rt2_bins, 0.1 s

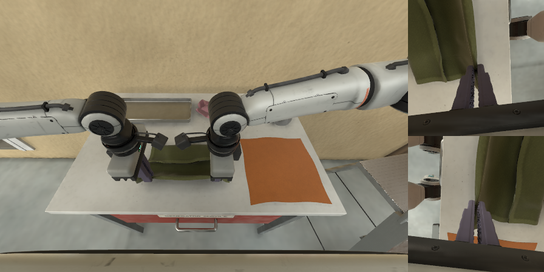R 343 -36 878, 0 1 -100, 100 0 0, 6. L 342 171 878, 0 0 -100, -100 0 0, 8. Base. Head 0 52. Camera 145 0 1327, 62 0 -79, 0 -100 0

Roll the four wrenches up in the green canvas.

0 133 128 134 128 128 128 241 134 128 134 128 128 128 240 128 128 128 128 128
